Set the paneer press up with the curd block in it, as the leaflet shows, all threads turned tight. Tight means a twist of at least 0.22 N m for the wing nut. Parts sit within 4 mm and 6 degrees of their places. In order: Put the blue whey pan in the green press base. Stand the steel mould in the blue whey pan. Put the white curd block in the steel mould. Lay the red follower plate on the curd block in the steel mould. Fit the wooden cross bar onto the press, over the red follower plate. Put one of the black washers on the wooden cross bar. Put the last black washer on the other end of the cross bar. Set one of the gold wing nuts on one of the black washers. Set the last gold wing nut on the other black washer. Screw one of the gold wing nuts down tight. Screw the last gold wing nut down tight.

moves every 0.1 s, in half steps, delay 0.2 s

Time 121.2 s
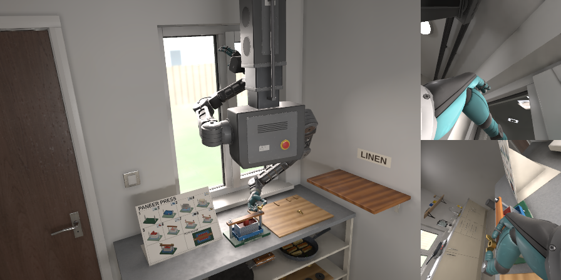C516 R556708608547513412414531459019t517522607i517569608m507545565r490542557e627644663 L522499678428489569529585544096t515512623i521394624m504394625r487393622e485570654

R500506500
R500506500
R500506500
R500506500
R500506500
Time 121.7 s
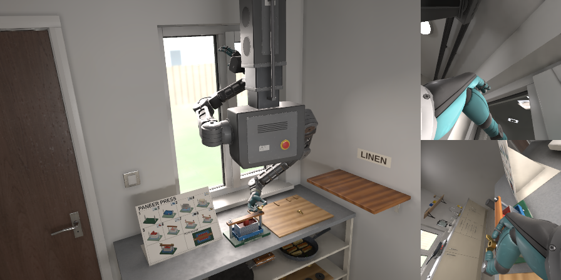C516 R556709608547512412414531459019t517522607i517569608m507545565r490542557e627644663 L522499678428489569529585544096t515512623i521394624m504394625r487393622e485570654

Rr500500501
Rt499504498i501496498
Rt499505498i501495498m500500499r500501499
Rt499506498m500500498
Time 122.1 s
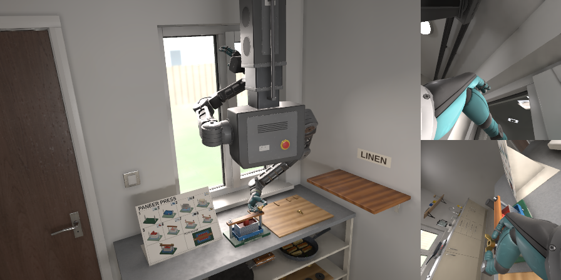C516 R556709609547512412414531459019t518522607i517568607m507545565r490542557e626644663 L522499678428489569529585544096t515512623i521394624m504394625r487393622e485570654

Rt499507497i501494497
R498502501i501493497
hold
R498500501
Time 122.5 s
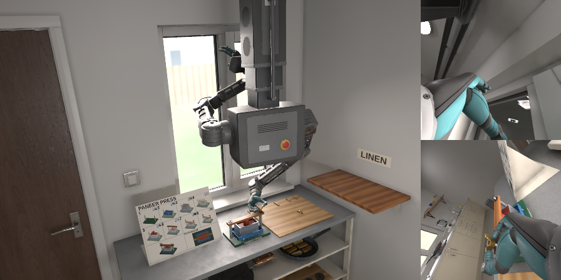C516 R556709609547512412414531459018t517523607i517567607m507545563r490543556e626644663 L522499678428489569529585544096t515512623i521394624m504394625r487393622e485570654

R500500500
hold
R501502497
R500502496
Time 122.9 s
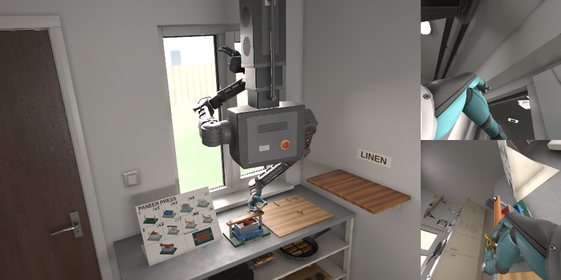C516 R556709609547512412414531459018t517523607i517568607m507545563r490543556e626644663 L522499678428489569529585544096t515512623i521394624m504394625r487393622e485570654

R498502496
hold
R497500497
R495502498
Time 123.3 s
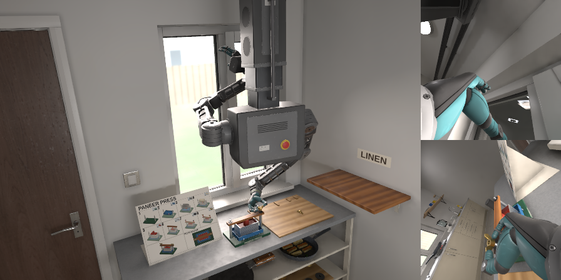C516 R556710609547513412414531459018t517523607i517568607m507545563r490543556e627644663 L522499678428489569529585544096t515512623i521394624m504394625r487393622e485570654

hold
hold
R499500498
hold
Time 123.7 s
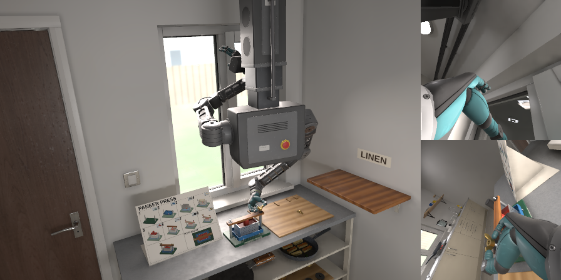C516 R556710609547512412414531459018t518523607i517567607m507545563r490543556e626645663 L522499678428489569529585544096t515512623i521394624m504394625r487393622e485570654

hold
hold
R499502498
R502502499e495494504
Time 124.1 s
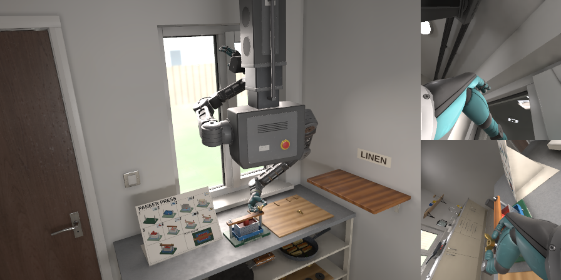C516 R556710609547513412414531459018t517523607i517568607m507545563r490543556e626644663 L522499678428489569529585544096t515512623i521394624m504394625r487393622e485570654

Re498494505
hold
Rt500504498i501494497
hold
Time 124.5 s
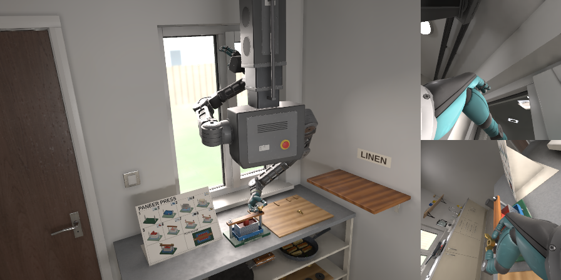C516 R557710609547513412414530459018t517524607i517568608m507545563r490543556e626644663 L522499678428489569529585544096t515512623i521394624m504394625r487393622e485570654

Rt500501499i501497498
Rm500500501
Rr500499501
R499502498m500500502
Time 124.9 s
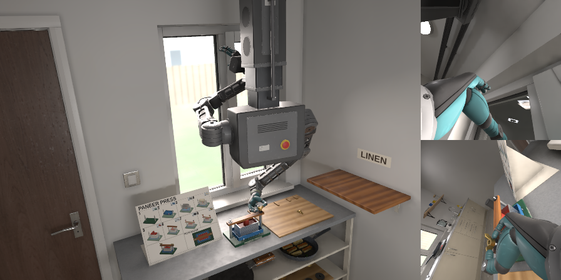C516 R557710609547513412414531459018t517524606i517569607m507545563r490543556e626644663 L522499678428489569529585544096t515512623i521394624m504394625r487393622e485570654

R499504498
hold
Rt500502499i500496499
Rt500503499i500495499m500500499
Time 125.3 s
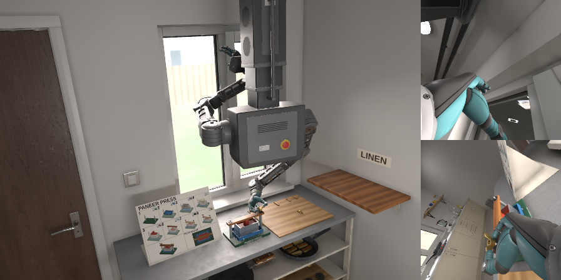C516 R557710609547512412414530459018t517524606i518568607m507545565r490542557e626644663 L522499678428489569529585544096t515512623i521394624m504394625r487393622e485570654

Rt500504499i500494498r499501499
Rt500505499i501494498m500500498
Rt500506498i501493497
hold
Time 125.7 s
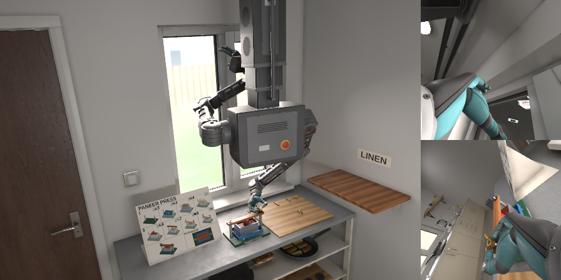C516 R557710609547513412414530459018t517524607i517568607m507545564r490543557e626644663 L522499678428489569529585544096t515512623i521394624m504394625r487393622e485570654

Rt500503499i500497499
Rt500499500i500501500m500500501
Rt500497500i500503500
Rt499495500i499505500
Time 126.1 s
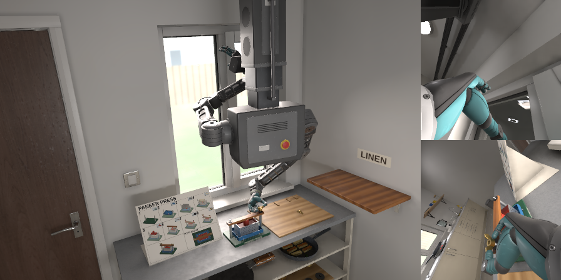C516 R557710609547513412414530459018t517524607i517568607m507545563r489543556e626644663 L522499678428489569529585544096t515512623i521394624m504394625r487393622e485570654

Rt497491501i498511500m500499503r500499503
R500502500t499494500i498512500m500499506r501498506
Rt500497500i498512500m500499507r501497507
R500504500501500497500i498510501m500500506r500498506
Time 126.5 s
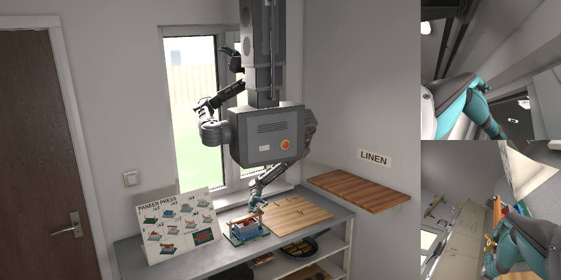C516 R557710609547513412414530459025t516518607i517571607m507544564r489543557e626644663 L522499678428489569529585544096t515512623i521394624m504394625r487393622e485570654

R498504501i497509501m500500504r500499504
R497502503m500500503
R495500509
R491496515i497505500
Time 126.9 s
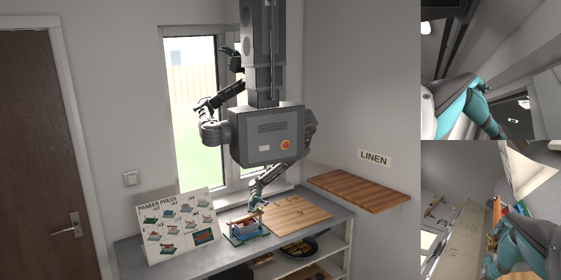C516 R557710609547513412414530459031t516515607i517578607m507543572r490540565e626644663 L522499678428489569529585544096t515512623i521394624m504394625r487393622e485570654

R491494515
Ri499498500
Ri500495500
Ri500495500
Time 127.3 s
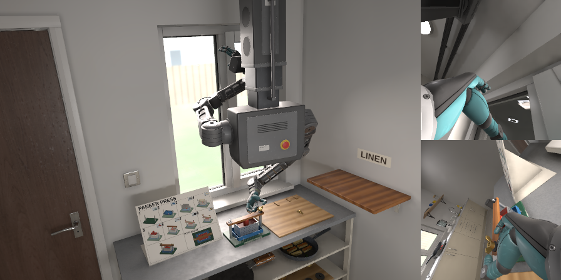C516 R555709611547513412414531459034t516515607i515584608m507543574r490540566e625643664 L522499678428489569529585544096t515512623i521394624m504394625r487393622e485570654

Ri500496500
R501488502i500498500
R502466504501498502500
R511450510500490504500
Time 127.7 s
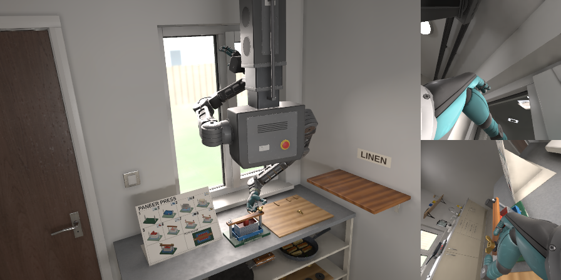C516 R555708611547512413414531459031t516515607i516579608m507543574r490540566e625643664 L522499678428489569529585544096t515512623i521394624m504394625r487393622e485570654

R522444519497478508500
R531452525496470511500e494472525
R535468528497468512500
R537480529497466512500
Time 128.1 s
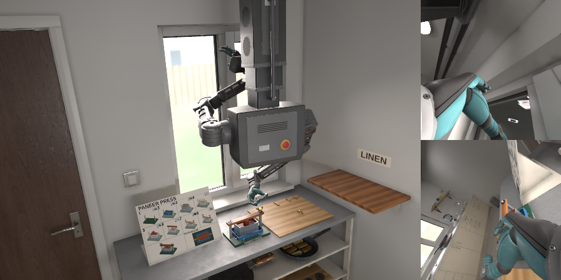C516 R558699613553514417417528452031t516515607i516578608m507543574r490540566e628639667 L522499678428489569529585544096t515512623i521394624m504394625r487393622e485570654

R537486529497464512500
R537488529497464512500
R537488529498464514500
R539488528498466514500
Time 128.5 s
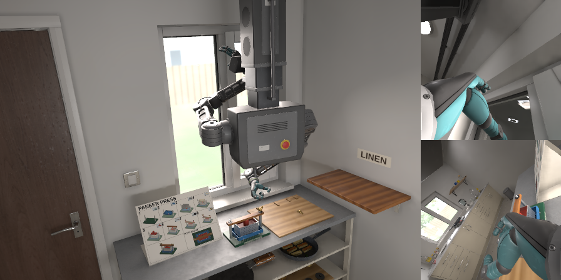C516 R567694620571518432430520432031t516515607i516578608m507543574r490540566e625635671 L522499678428489569529585544096t515512623i521394624m504394625r487393622e485570654

R539488528499466512500e487480515
R541488527499464512500
R538488526497464512500
R540488526497466512500
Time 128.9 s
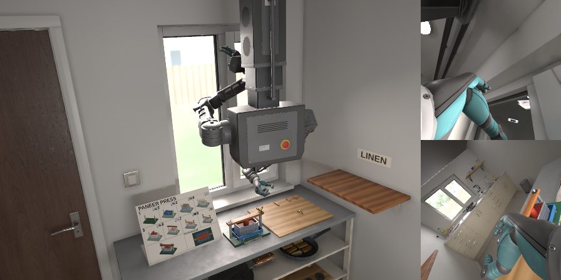C516 R577692628585526455450512414031t516515607i516578608m507543574r490540566e622632674 L522499678428489569529585544096t515512623i521394624m504394625r487393622e485570654

R541488527498466514500
R541486527498464514500
R541486527499464512500e499470518
R541488527499466512500e494458525
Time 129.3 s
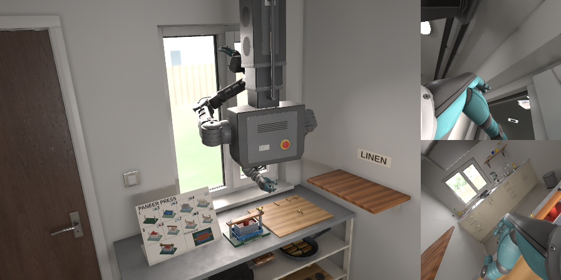C516 R585690634591533474470507405031t516515607i516578608m507543574r490540566e622628676 L522499678428489569529585544096t515512623i521394624m504394625r487393622e485570654

R539488528497466512500e497458523
R540488526497466512500
R539488524499468512500
R533490520498474510500
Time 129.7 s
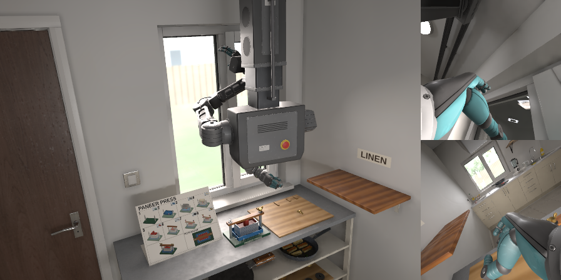C516 R594687641591542498496504400031t516515607i516578608m507543574r490540566e622621680 L522499678428489569529585544096t515512623i521394624m504394625r487393622e485570654

R523492516499482507500
R513494509500488504500
R506498504
hold
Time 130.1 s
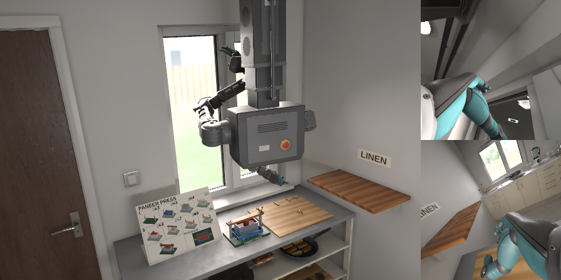C516 R601685647586549516516503401031t516515607i516578608m507543574r490540566e626616682 L522499678428489569529585544096t515512623i521394624m504394625r487393622e485570654

hold
hold
R500496500e498492501 L500496500e500494500
R500482500e498480501 L500482500e500482500
R498466501e498466501 L500466500e500468500
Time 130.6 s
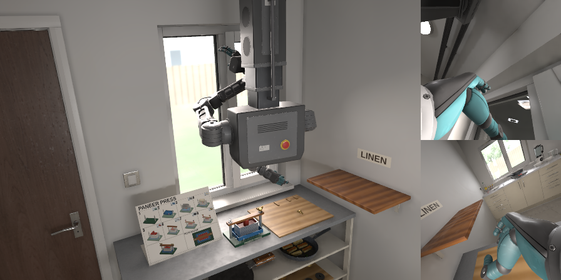C516 R602685647585549517517503402031t516515607i516578608m507543574r490540566e626616682 L522499678428489569529585544096t515512623i521394624m504394625r487393622e485570654

R500454500e501458502 L500454500e502458499
R500452500e503458501 L500452500e502456499
R500456500e502460499 L500458500e502460499
R500460500e500460500 L500460500e500460500
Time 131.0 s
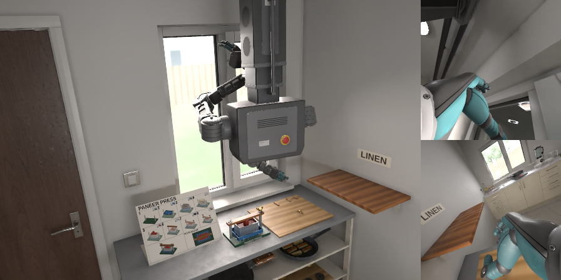C516 R602677647585549517517503402031t516515607i516578608m507543574r490540566e626609682 L522491678428489569529585544096t515512623i521394624m504394625r487393622e485564654

R500462500e500462500 L500460500e500460500
R500462500e500462500 L500462500e500462500
R499464498e499462498 L500464500e500464500
R500468500e497464497 L500470500e498464501
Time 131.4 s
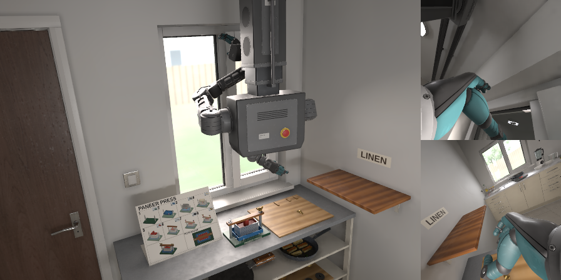C516 R601668647585549517517503402031t516515607i516578608m507543574r490540566e626601682 L522482678428489569529585544096t515512623i521394624m504394625r487393622e485555654

R500480500e495474498 L500480500e496474502
hold
L500500500
hold
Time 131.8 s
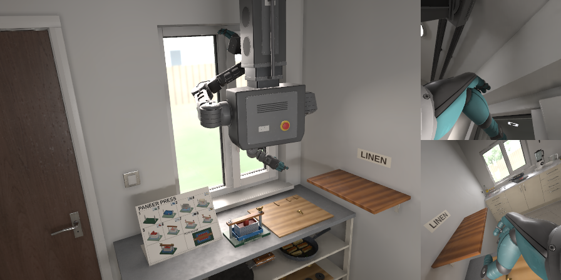C516 R601663647585549517517503402031t516515607i516578608m507543574r490540566e626593682 L522476678428489569529585544096t515512623i521394624m504394625r487393622e485547654

hold
hold
R505516496499494503500
R508534490498486505500
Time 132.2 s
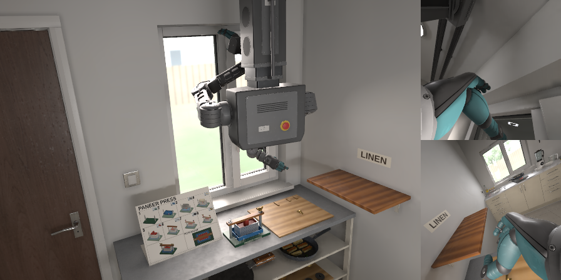C516 R601663647585549517517503402031t516515607i516578608m507543574r490540566e626593682 L522476678428489569529585544096t515512623i521394624m504394625r487393622e485548654

R514554483497476508500
R518566481499470512500
R520574477500468513500
R520578477498466514500e474532486
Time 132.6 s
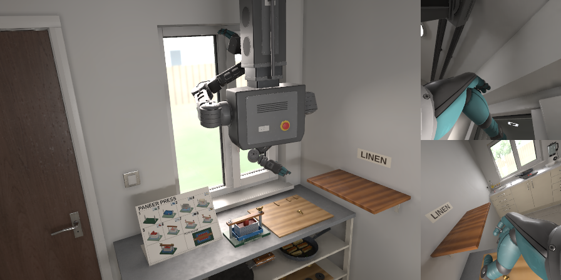C516 R604672645580553527530503405031t516515607i516578608m507543574r490540566e624597681 L522476678428489569529585544096t515512623i521394624m504394625r487393622e485547654

R520580477497464512500
R521580479498464514500
R523580478498466514500
R523578478498466514500e493544470
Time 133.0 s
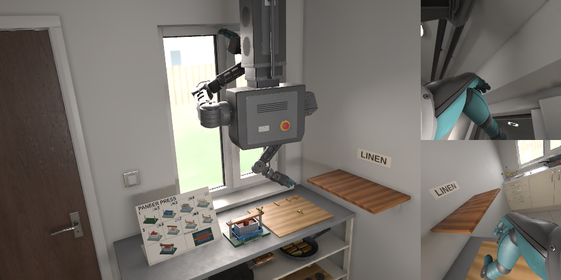C516 R607689641566560545553506415031t516515607i516578608m507543574r490540566e618604677 L522476678428489569529585544096t515512623i521394624m504394625r487393622e485547654

R523580478498466514500e511552462
R525580478496466515500e525556453
R524578480498466514500e530554451
R522578481498466514500e530550449
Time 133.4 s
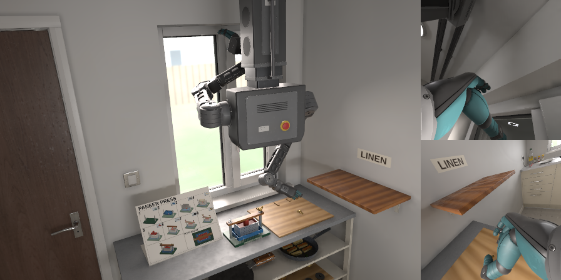C516 R612707637546567558572511431031t516515607i516578608m507543574r490540566e617614671 L522476678428489569529585544096t515512623i521394624m504394625r487393622e485548654

R521576479497466512500e531544447
R520570482497468512500e531538448
R518556485498476510500e528528456
R512538492499482507500e523520468
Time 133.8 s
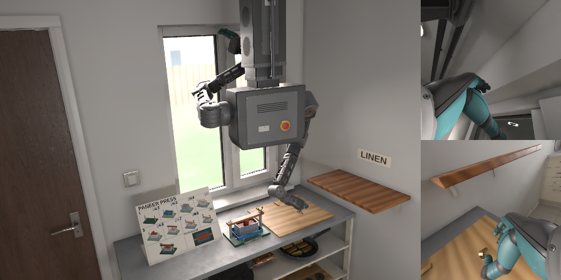C516 R616724633524571566585517451031t516515607i516578608m507543574r490540566e623625659 L522476678428489569529585544096t515512623i521394624m504394625r487393622e485547654

R505520496500490504500e514510483
hold
hold
hold
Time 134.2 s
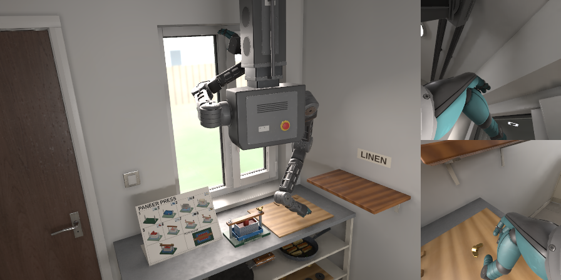C516 R617731631514573567590520460031t516515607i516578608m507543574r490540566e628630652 L522476678428489569529585544096t515512623i521394624m504394625r487393622e485548654

R505506515501496502500e514498498
R511514530502492504500e527498496
R516520541502488505500e532496494
R515524542501488506500e532496492
R510524533502492504500e521500488
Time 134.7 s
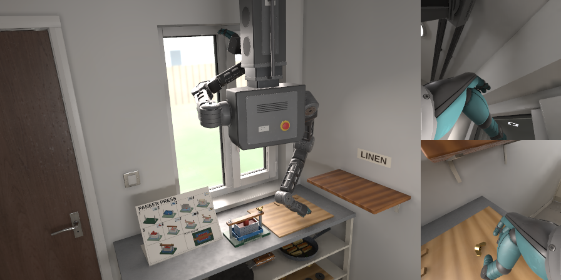C516 R618732634512572568590521462031t516515607i516578608m507543574r490540566e631630652 L522476678428489569529585544096t515512623i521394624m504394625r487393622e485548654

R506522519e510506489
R501516506e507506486
R501512502e507506486
R502510499e507506486
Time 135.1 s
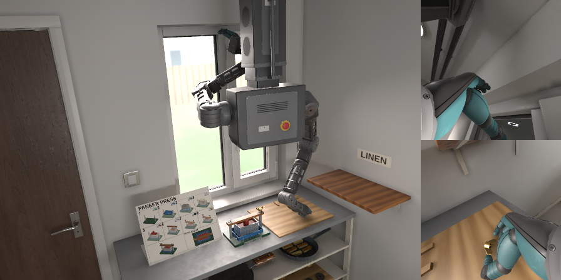C516 R620738642505572570592525468031t516515607i516578608m507543574r490540566e635630649 L522476678428489569529585544096t515512623i521394624m504394625r487393622e485548654

R500512500e506506489
Re502504490
hold
hold
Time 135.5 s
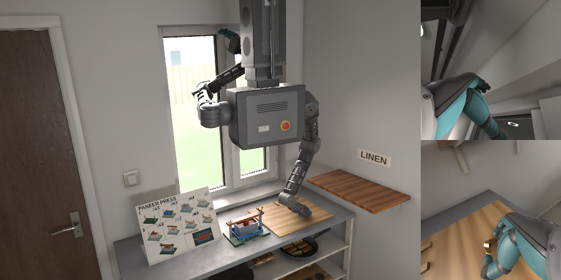C516 R620739642505572569592524468031t516515607i516578608m507543574r490539564e637631647 L522476678428489569529585544096t515512623i521394624m504394625r487393622e485548654

Rr501502502
Rt501505499i501494500r500502503
Rt502512499i502488500r500502502
Ri502488500r500501502
R500508500505500502500t501510500i500495500
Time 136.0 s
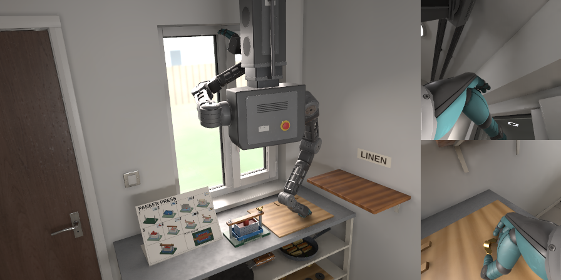C516 R621739642505573568592523468029t516516607i516577608m507543574r490539564e637631647 L522476678428489569529585544096t515512623i521394624m504394625r487393622e485548654

Rt499499499i500497498
Rt499502498i501494497m500500498r500502499
Rt499505497i501491496m500500497r500501498
Rt500507498m500500497r501500497
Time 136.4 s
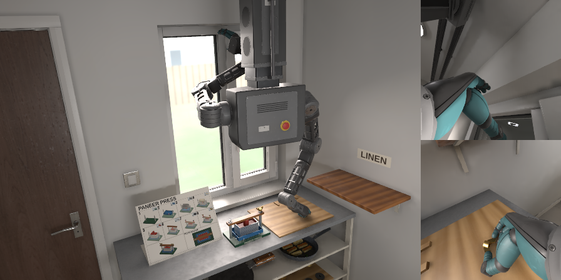C516 R621739642505573568592524468021t517521608i517572609m507543574r490539564e638631647 L522476678428489569529585544096t515512623i521394624m504394625r487393622e485548654

Rt500509497i501491497m500500497r501500497
Rm500500497r501501497
Rm500500497r500501497
hold
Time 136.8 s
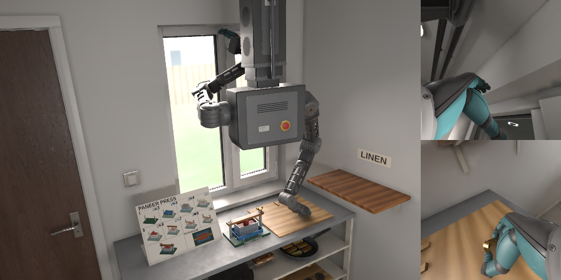C516 R621739642505573568592524468022t517520607i517571608m507543571r490539561e638631647 L522476678428489569529585544096t515512623i521394624m504394625r487393622e485547654

Rm500500497r500501498
R495500502
R495494502e509500496
R496488502m500500497r500502499e516498493
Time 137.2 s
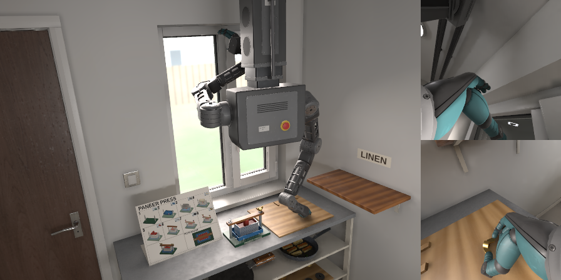C516 R621739642505573569592524469022t517520607i517571608m507544567r490540557e637631646 L522476678428489569529585544096t515512623i521394624m504394625r487393622e485547654

R501482497t500506498i501493498e520496495
R500476500t500503498i501495498m500501498
R498476501m500501500r500500501
R501484502m500501501
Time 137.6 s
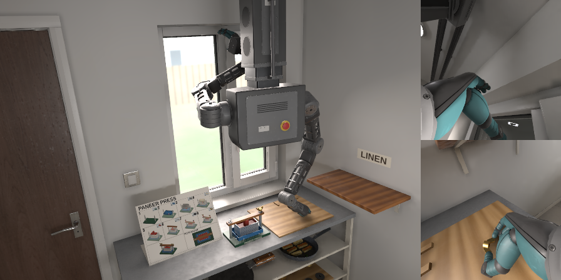C516 R620737642505572569592525468022t517521607i517571609m507544564r490542556e640630646 L522476678428489569529585544096t515512623i521394624m504394625r487393622e485548654

R500494500t500503499i501494498
hold
hold
R492480497499502503500
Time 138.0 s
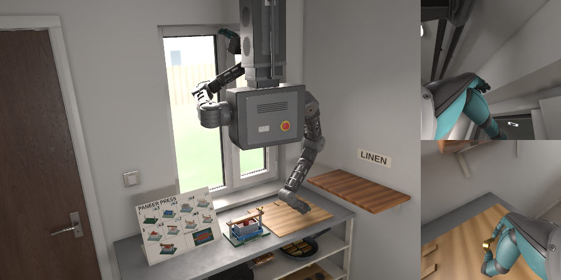C516 R620734642504572569592525468022t517521607i517572609m507545564r490542557e642629647 L522476678428489569529585544096t515512623i521394624m504394625r487393622e485548654

R482460490497504508500
R465456485492510517500
R448464478489514525500
R437468472487516530500
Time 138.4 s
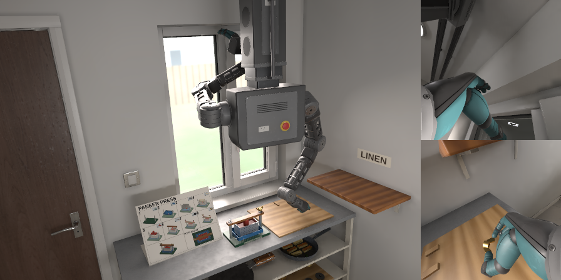C516 R619731641504572569591526467022t517521607i517571609m507545564r490542557e645627648 L522476678428489569529585544096t515512623i521394624m504394625r487393622e485548654

R436468470487518530500t500504499i501493498r500500501
R437470472485518531500t500503498i501494498m500500501
R437470472485518531500
R438470471487518530500
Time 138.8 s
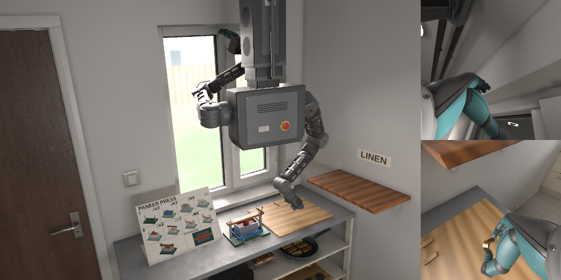C516 R606722635496579562579541454022t517521607i517571609m507545564r490542557e648624650 L522476678428489569529585544096t515512623i521394624m504394625r487393622e485548654

R436470470487518530500
R436470470487516530500t499503499
R437470472485516531500
R438470469485518531500
